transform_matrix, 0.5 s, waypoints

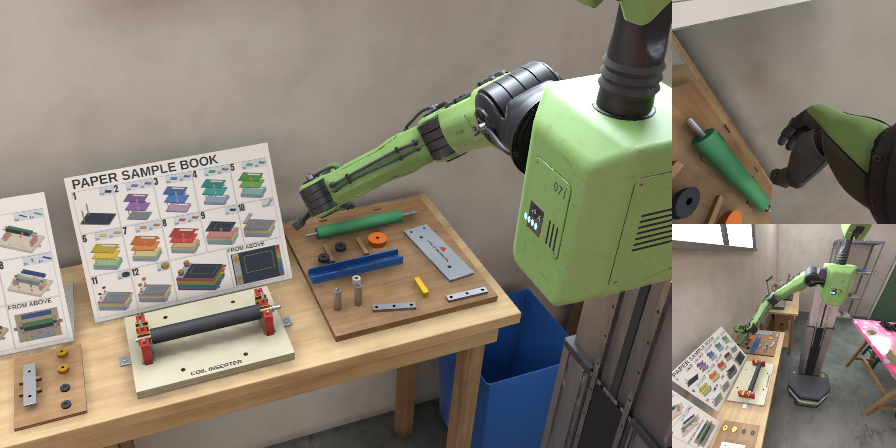R 135 -707 121, -63 -27 -73, 3 -95 32, 38, tips 15 20 124, 24 73 125, 7 74 126, -10 40 66. Base. Camera 603 622 1052, -26 -77 -58, -95 32 -1
matrix: 0.773 0.029 -0.634 0.135 -0.183 -0.946 -0.267 -0.707 -0.607 0.322 -0.726 0.121; gripper: 0.038; thumb: 0.015 0.020 0.124; index: 0.024 0.073 0.125; middle: 0.007 0.074 0.126; ring: -0.010 0.040 0.066
base: 0.000 0.000 0.000

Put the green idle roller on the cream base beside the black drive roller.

matrix: 0.773 0.030 -0.634 0.136 -0.183 -0.946 -0.267 -0.707 -0.608 0.322 -0.726 0.121; gripper: 0.039; index: 0.024 0.074 0.125; middle: 0.006 0.074 0.126
base: -0.031 0.000 0.000
